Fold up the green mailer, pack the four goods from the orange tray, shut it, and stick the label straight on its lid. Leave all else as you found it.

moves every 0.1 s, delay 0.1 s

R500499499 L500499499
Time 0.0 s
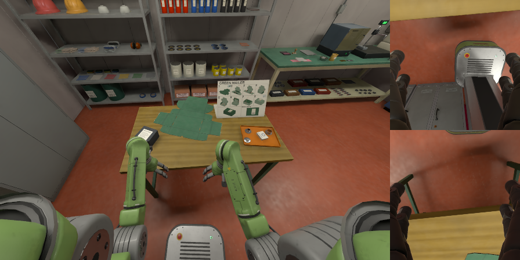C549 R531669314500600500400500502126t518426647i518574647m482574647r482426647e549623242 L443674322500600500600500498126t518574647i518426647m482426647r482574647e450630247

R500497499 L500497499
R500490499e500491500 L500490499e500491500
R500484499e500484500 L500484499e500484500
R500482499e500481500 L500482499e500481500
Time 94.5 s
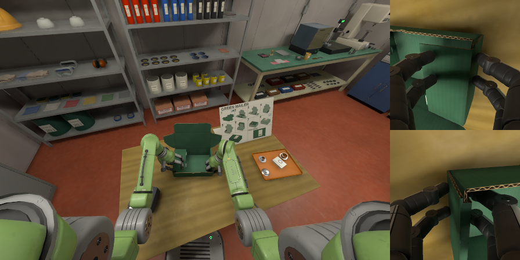C549 R526697337480598502402480497007t519486644i518509643m482509643r482487644e548635259 L472682337537593500407537498051t518533647i518467647m482467647r482534647e451634260

hold
L502502499500500507500i500506500m500506500
L503505499500500513500
L502508499500500514500
L500509499500500511500i500506499m500506499
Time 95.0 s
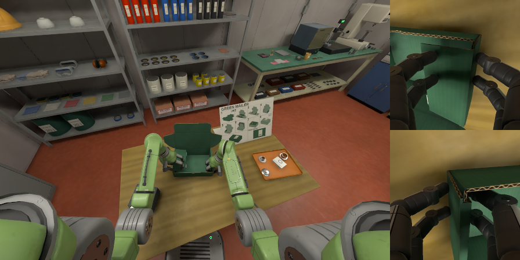C549 R526697337480598502402480497007t519486644i518509643m482509643r482487644e547635260 L472684337527596500404527498047t518533647i518470647m482470647r482533647e452634260

L499509500500500507500i500506499m500506499
L498509500500500504500t500496499i500506498m500506498r500494499
L497508499t500493499i500508498m500508498r500490498
L497507499
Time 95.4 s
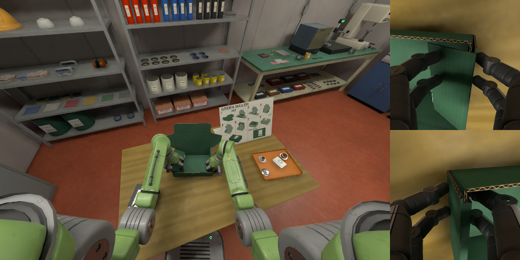C549 R526697337480598502402480497007t519486644i518509643m482509643r482487644e547635260 L471688337518598500402518498040t518531646i518476646m482475646r482531646e453635261

L497507499t500494499i500507499m500507499r500493499
L497508499t500495499i500507498m500507498r500494499
L497507499t500493499i500510498m500510498r500491499
Rm500494497 L497506499i500510498m500510498r500492499
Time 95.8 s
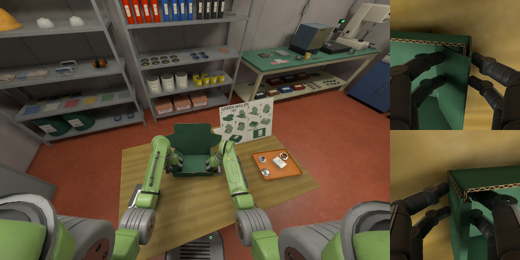C549 R526697337480598502402480497007t519486644i518509643m482509643r482487644e547635260 L470691337518598500402518498029t518525645i518480645m482480645r482524645e452636260

L497505499t500495499i500510498m500510498r500492499
L497506499t500495499i500510497m500510497r500492499
L496507499t500495498i500511496m500511496r500492498
L496507499t500495499i500511496m500511496
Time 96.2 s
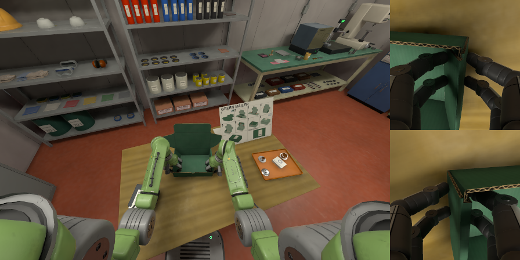C549 R526697337480598502402480497007t519487644i518509643m482509643r482487644e547635260 L469692337518598500402518498019t518520645i518485645m482484645r482519644e452636260

L496508499
L496509499
L497509498r500496500
L497508498
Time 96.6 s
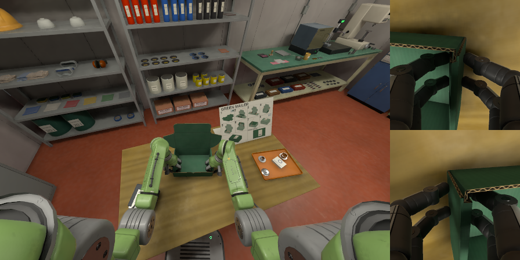C549 R526697338480598502402480497007t519487644i518510643m482509643r482487644e547635260 L468694337518598500402518498013t518516644i518488643m482488643r482515643e452637261

L498507498
L498507498
Lm500506499
Li500506499
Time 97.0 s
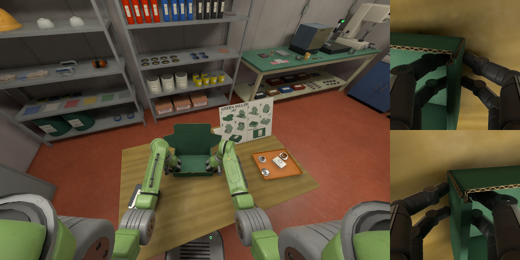C549 R526697338480598502402480497007t519487644i518510643m482509643r482487644e547635260 L468695337518598501402518498011t518516644i518489643m482488643r482515644e452637260

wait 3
Ri500496498m500495498r500503499
Rt500501500i500499500m500498500r500501500
Rt500499500i500501500m500501500r500499500
Rt500498500i500501500m500501500
Rt500497500i500502500m500502500r500498500
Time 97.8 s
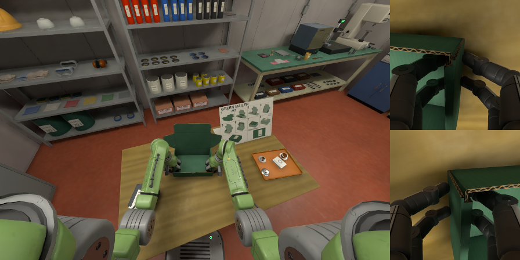C549 R526697337480598502402480497009t519486644i518511644m482511643r482486644e547635260 L468696337518598500402518498010t518516644i518490643m482489643r482515644e452637260

Rt500497500i500502500m500502500r500497500
Rt500494501i500508501m500508501r500493501
Rt500487502i500516502m500517502r500486502
Rt500486501i500518502m500518502r500485502
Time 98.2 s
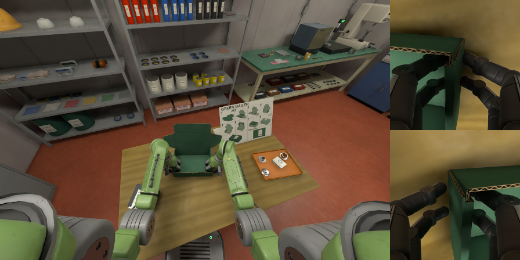C549 R526697337480598502402480497024t519479645i518518644m482518644r482480645e547635260 L468696337518598500402518498010t518516644i518490643m482490643r482515644e452637260

Rt500489501i500514502m500514502r500488502
hold
hold
Ri500502500r500498500
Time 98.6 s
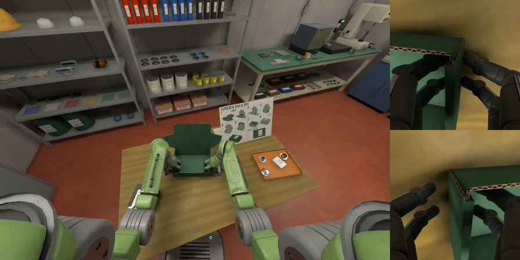C549 R526697337480598502402480497049t519468646i518533646m482532646r482467647e547635260 L468696337518598500402518498010t518516644i518490643m482490643r482515644e452637260

Rm500501500
Rt500499500
hold
R499498499
R499491499
R500482500
R500471500e500488501 Le500502500
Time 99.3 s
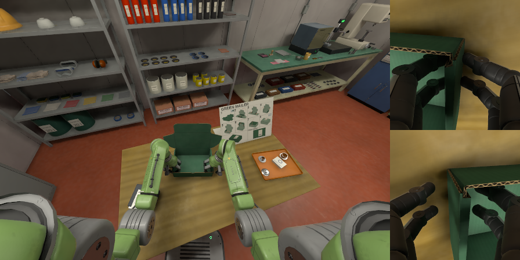C549 R526694337479598502402480497050t519467646i518533646m482533646r482467647e547634259 L468696337518598500402518498010t518516644i518490643m482490643r482515644e452637260

R499462500
R494459503500498499500
R487463509501496498500
R473477519502492496500
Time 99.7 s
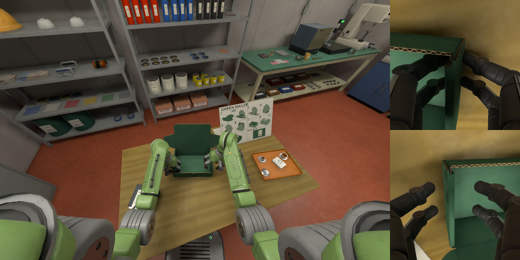C549 R524679339481598502402481495050t519467646i518533646m482533646r482467647e546629262 L468697337518598500402518498010t518516644i518490643m482490643r482515644e452638260

R461492527503488494500
R455500532503485493500
R454501532503485493500 Li500504499
R451502527503488495500
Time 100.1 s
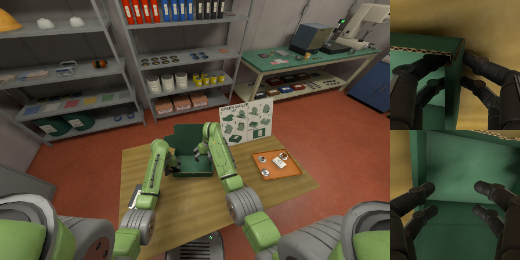C549 R507677351490599503404491475050t519467646i518533646m482533646r482467647e537624277 L468697337518598500402518498010t518516644i518490643m482490643r482515644e452638260

R449502520503491496500
R447503510503495498500
R447502502502498500500
R455503498
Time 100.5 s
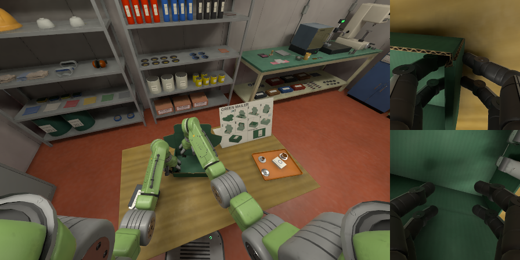C549 R486678357494600504406495467050t519467646i518533646m482533646r482467647e526620286 L468697337518598500402518498010t518516644i518490643m482490643r482515644e452638259

R467502498
R483501499
hold
hold
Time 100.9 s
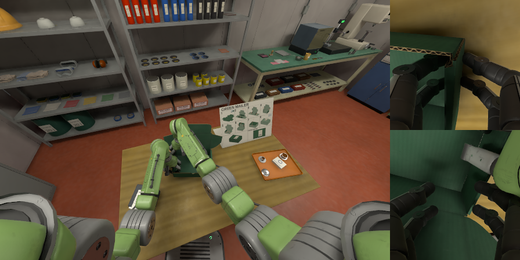C549 R477679357493600505406495467050t519467646i518533646m482533646r482467647e521618288 L468697337518598500402518498009t518516644i518491643m482490643r482515644e452638259

hold
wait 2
R501500499
hold
hold
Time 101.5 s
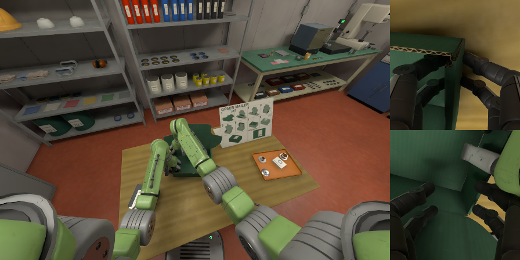C549 R477679357493600505406495467050t519467646i518533646m482533646r482467647e521619287 L468697337518598500402518498009t518516644i518491643m482490643r482515644e452638259

hold
Ri500489501m500489501
Ri500481495m500481495 Lm500504499
Ri500481495m500481495
Ri500481493m500481493
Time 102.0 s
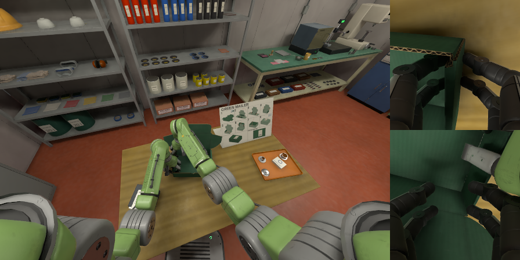C549 R477679357493600505406495467035t519467646i518517643m482517643r482467647e522619287 L468697337518598500402518498009t518516644i518491643m482490643r482515644e452638259

Ri500482492m500482492
Ri500483491m500483491
Ri500484490m500484490
Ri500485489m500485489
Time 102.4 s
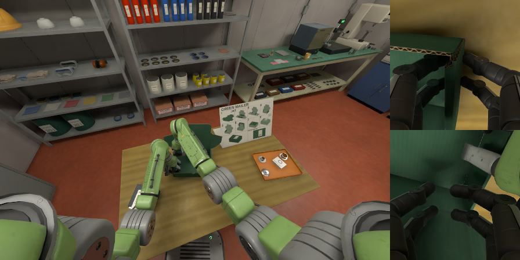C549 R477679357493600505406495467015t519467646i518497634m482497633r482467647e522619287 L468697337518598500402518498009t518516644i518491643m482490643r482515644e452638259

Ri500486488m500486488
Ri500487487m500487487
Ri500489488m500490488
Ri500493489m500493489 Li500503499
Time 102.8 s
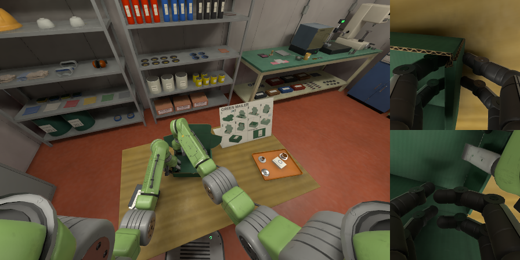C549 R477679357493600505406495467000t519467646i518481619m482481619r482467647e522619287 L468697337518598500402518498009t518516644i518491643m482490643r482515644e452638259

R499500499i500496491m500496491
R493506498i500498492m500498492
R487514498500501499500i500499493m500499493
R486523498i500500493m500500493
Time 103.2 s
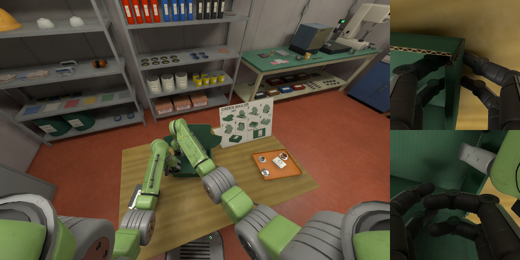C549 R474682356493600505406495468000t519467646i518477608m482477608r482467647e520619288 L468697337518598500402518498009t518516644i518491643m482490643r482515644e452638260

R489527498i500500493m500500493
R494525498i500501494m500501494
R500519498i500501494m500501494
R503513497i500501495 L500502498
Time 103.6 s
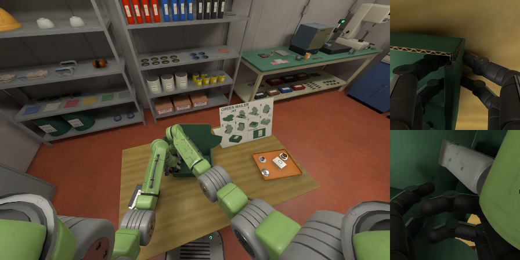C549 R471691356493600505405495468000t519467646i518478600m482477598r482467647e518620289 L468697337518598500402518498009t518516644i518491643m482490643r482515644e452638260

R505515495m500502498 L500503499t500495499i500507498m500508498r500493498
R506518495i500500498m500502500 L501503500t500494499
R507521494m500503502
R507523493i500500501m500503505 L501502500i500507497m500507497r500494499
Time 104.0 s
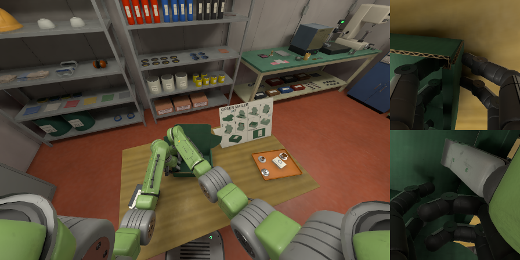C549 R471692357492600506405494468000t519467646i518478595m482478594r482467647e518621290 L468698337517598500402517498006t518514644i518492644m482491644r482513643e452638261

R508526492i500499503m500503509 L501503500i500507497m500508496
R509527491i500499505m500503510 L501503500500500500500
R509529491i500499506m500503510 L501504500i500508497
hold
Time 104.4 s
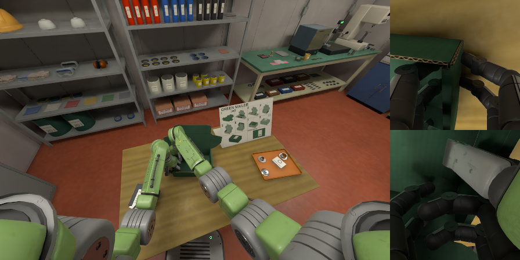C549 R471692358491599506405493468000t519467646i518478598m482478596r482468646e519621291 L468698338517599501401517498006t518513644i518492644m482491644r482512643e452638262

Ri500501499m500500503
R507525492i500502497
R505519494i500502496m500499504
R502509497i500502499m500500506
R502497499i500501502m500501508
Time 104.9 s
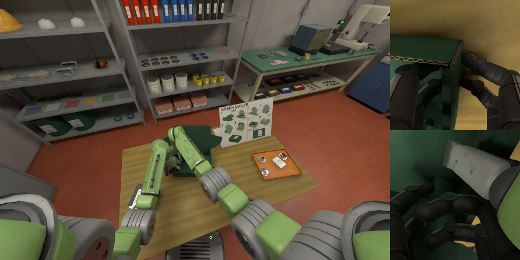C549 R471692357491599506405494468000t519467646i518479594m482477595r482468646e518621290 L468698338517599501401517498005t518513644i518492644m482491644r482512643e452638261

R508480500i500501506m500503509
R514465500i500499503m500502499e508492495 Le500501500
R519465500i500499501
R520475499
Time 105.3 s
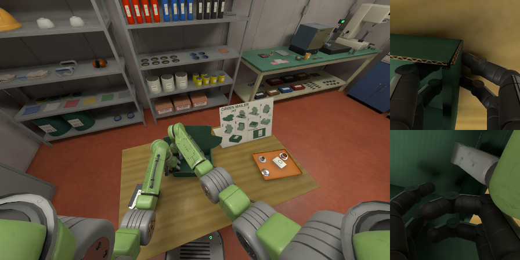C549 R475684356493600505405495468000t519467646i518479598m482479601r482467646e521619287 L468698337517598500402517498005t518513644i518492644m482491644r482513644e452639260

R514487499
hold
hold
hold
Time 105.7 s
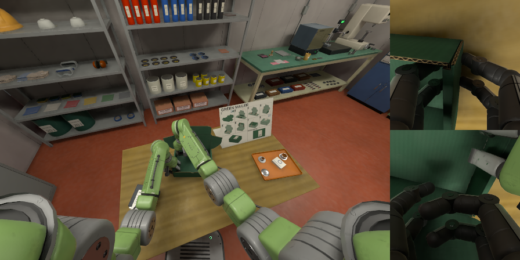C549 R479679356493600505405495468000t519467646i518479598m482479598r482467646e523619287 L468699337517599500402517498005t518513644i518492644m482491644r482513644e452639260

B500499500
B501492500
B502479499
B502464499
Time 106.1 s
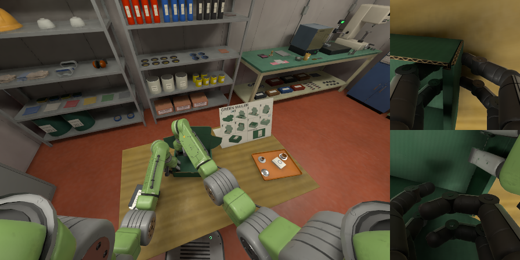C549 R480679356494600505405496468000t519467646i518479598m482479598r482467646e526619287 L469699337518598500402518498005t518514644i518492644m482492644r482513644e456639260

B503452499
B504444499
B504441498
B504442498
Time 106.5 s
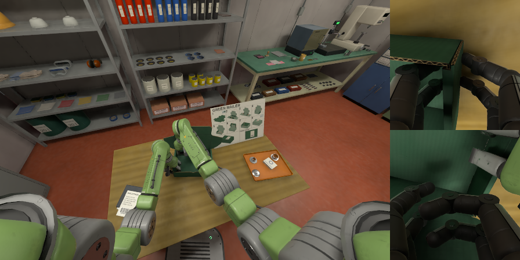C549 R480679356494600505405495468000t519467646i518479598m482479598r482467646e527620287 L469699337517599500401517498005t518514644i518492644m482492643r482513644e456639260

B503449499
B503460499
B502473499
B501488500
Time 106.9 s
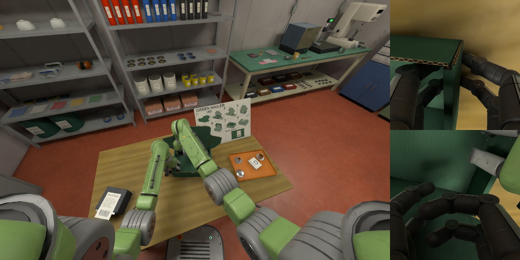C549 R478679356493600505405495468000t519467646i518479598m482479598r482467646e521619287 L466698337516599500401516498005t518514644i518492644m482492643r482513644e451639260

hold
hold
Lt500497499i500509496m500508497r500495499
hold
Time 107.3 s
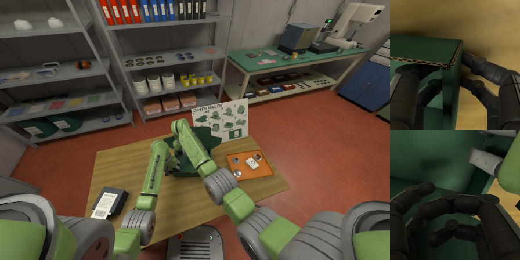C549 R479679356494600505405496468000t519467646i518479598m482479598r482467646e523619287 L468699337518598500402518498005t518513644i518492644m482491644r482513644e452639260

hold
hold
Li500508496
hold
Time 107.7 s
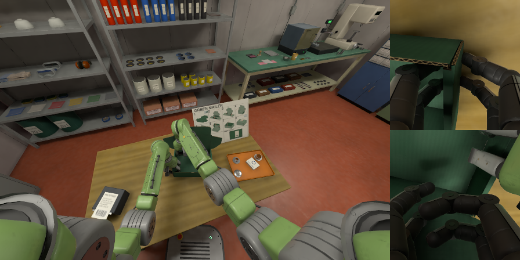C549 R479679356494600505405496468000t519467646i518479598m482479598r482467646e522619287 L468699337517599500401517498005t518514644i518493644m482492644r482513644e452639260

Lm500507497
hold
L501499499500500500500
hold
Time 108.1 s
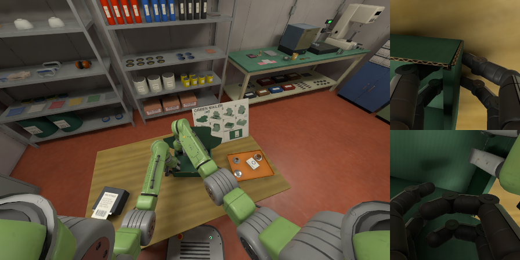C549 R479679356494600505405496468000t519467646i518479598m482479598r482467646e523619287 L468699337517599501402517498006t518514644i518493644m482492644r482513644e452639260

hold
L500500499
L500499499
hold
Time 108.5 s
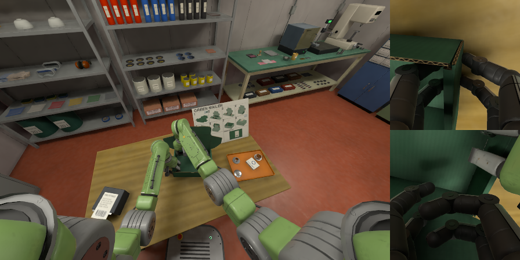C549 R479679356494600505405496468000t519467646i518479598m482479598r482467646e523619286 L468698337517599501401517498006t518514644i518492644m482492644r482514644e452639259

hold
hold
R512498497500501500500t500476501i500512524m500512524r500502500 L501500499t500497500i500506498m500506498r500496499
R525497495500502500500t500475500i500552549m500552549 Lt500499500i500502500m500502500r500498500
R540496492499504499500t500483499r500502500 L501500499t500501500i500499500m500499500r500501500
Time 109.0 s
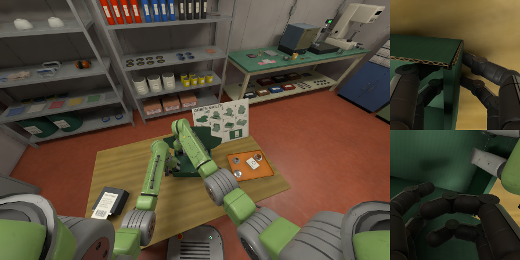C549 R483679356494600505405496469012t519455648i518482610m482483610r482468646e526621284 L468698337517599500402517498006t518514645i518492644m482492644r482514644e452639259

R551495491498505499500t500495499 Lt500502500
R557494491498506498500t500499500 Lt500502500i500498500m500498500r500502500
R557494490498506498500t500498500 L501498500t500503500i500498500m500498500r500503500
R556494490499506498500t500500499 L501488500500500502500t500503500i500497500m500497500r500504500
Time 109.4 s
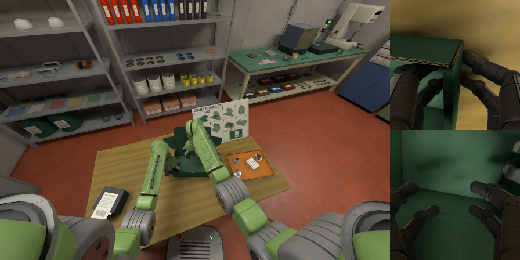C549 R503677352496600504403497476069t519444647i518529646m482530647r482469646e535624278 L468698337517599500402517498010t518517645i518490644m482490644r482516645e452639259

R556494490499506498500t500506499 L500476499500500505500t500502500r500503500
R557494490498505498500t500512500 L501460499500500508500t500501501i500492501m500492501r500503501
R557494490498505498500t500516500 L501451499500501509500t500502502i500491502m500492502r500503502
R557494491498506498500t500515500 L497451500500507508500t500503502i500492502m500492502
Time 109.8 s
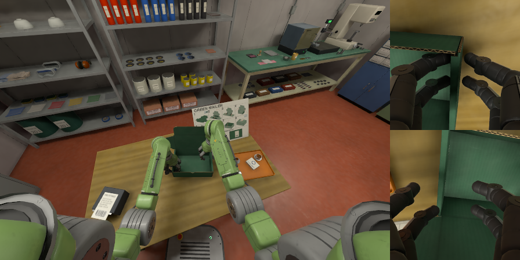C549 R526674349497600502401498483062t519452646i518530646m482530647r482469646e544625272 L468687337509600501400509498018t518519645i518485645m482485645r482519645e453635261

R557496492498506498500t500512500e516494493 L492458500500513507500i500495501r500502501e502490507
R557499495499506498500t500503500i500495499m500495499r500505499 L489469500499517505500i500497501m500497501
R556504499499506498500t500513498i500479494m500479494r500522494 L487479501499519503500r500501500
R554511505499506499500t500504500i500501500m500501500r500500501 L487487501499520501500
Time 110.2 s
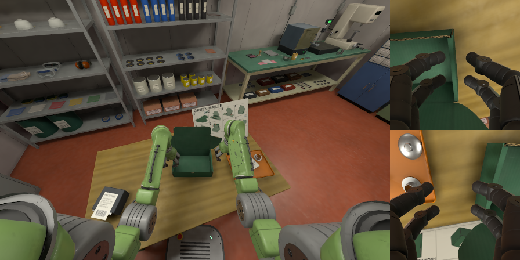C549 R549674346499600501400499492048t519464646i518528646m482528646r482471646e550624270 L464671337501600500401501516027t518522647i518479646m482479647r482521646e453631264

R551515509499505499500t500502500i500503501m500503501r500498501 L487489501500520501500i500499500m500499500
R541515510500504499500t500498501i500512503m500512503r500488503 L487491500500519501500t500501500
R529512508500503499500 L487492500500519500500
R515506504 L486493499500519500500
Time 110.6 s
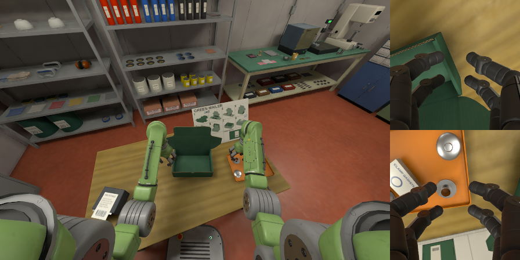C549 R568680350499600500400499499043t519469646i518528646m482528647r482472647e556625274 L458667337500600500410500543028t518522647i518478647m482478647r482522646e452630265

L486492499500519500500
R500499499501500499500 L486492499500519500500
L486493500500519500500
L486493500500519500500
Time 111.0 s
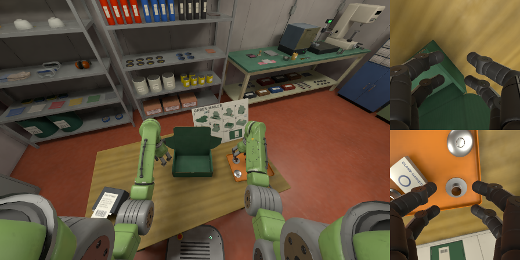C549 R571681351500600500400500500045t519469647i518530647m482530647r482469647e556625275 L453664338500600500425500567029t518523647i518478647m482478647r482522646e451629266

L487493500500519500500
L487493500500519500500
L487493500500519500500
L487493500501519501500
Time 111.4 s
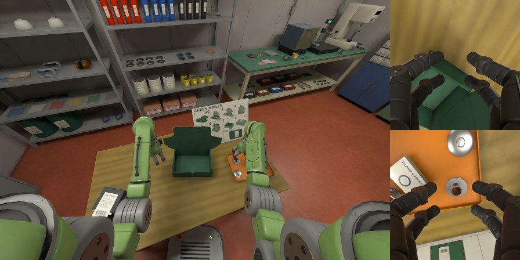C549 R571681351500600500400500500045t519469647i518530647m482530647r482469647e556625275 L447662338500600500447501585029t518523647i518478647m482478647r482522646e450626266

L487493499501519501500
L487492499500520500500
L486492500500520500500
L487492500500519500500
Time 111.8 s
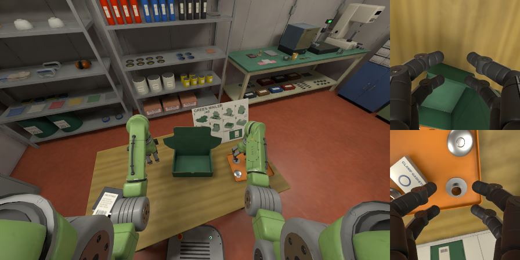C549 R571681351500600500400500500045t519469647i518530647m482530647r482469647e556625275 L442659338500600500473500596029t518523647i518478647m482478647r482522646e448624267

L487493500500518500500
L490494500500515500500
L492495500500511501500
L496497499500506501500
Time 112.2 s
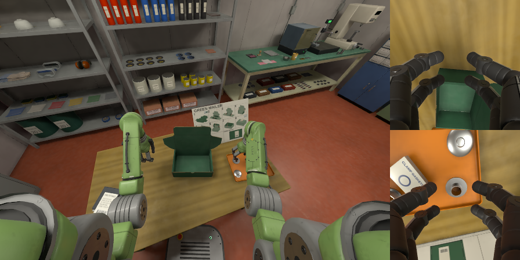C549 R571681351500600500400500500045t519469647i518530647m482530647r482469647e556625275 L437656339500600500496500600029t518523647i518478647m482478647r482522646e447621268

hold
hold
hold
R499508500
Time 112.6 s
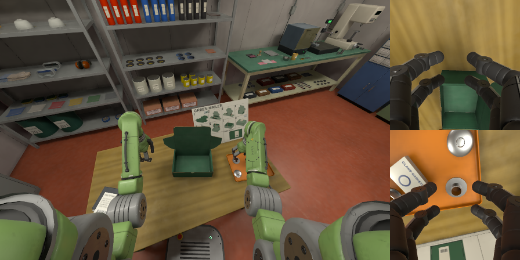C549 R571681351500600500400500500045t519469647i518530647m482530647r482469647e556625275 L436656339499600500500500600029t518523647i518478647m482478647r482522646e447621268

R499517500
R499528501
R499534501
R499531501
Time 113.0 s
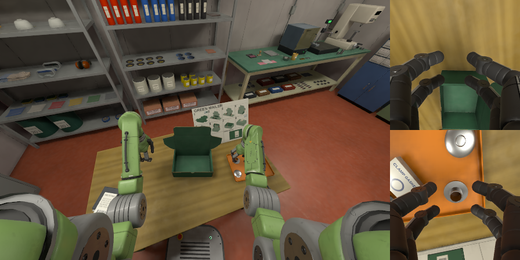C549 R571691351500600499400500500045t519469647i518530647m482531647r482469647e556628276 L436656339499600500499500600029t518523647i518478647m482478647r482522646e447621268

R499524499
R500515499
R500510498
R500504499
